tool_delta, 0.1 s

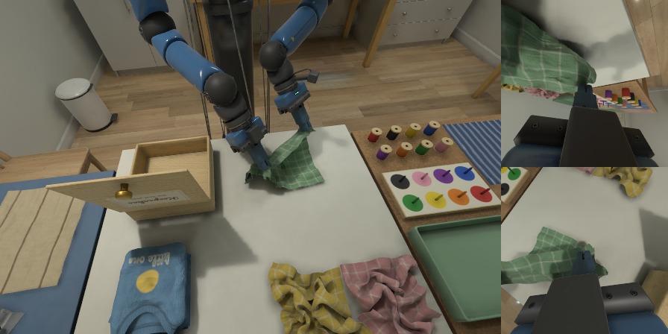R 17 509 373, 45 79 -42, -68 0 -74, 2. L 149 510 514, 46 78 -42, 68 -1 73, 2. Base. Camera 609, -3 81 58, 100 4 0

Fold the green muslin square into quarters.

R461501506500500500499 L539499506500501500502 B500500500
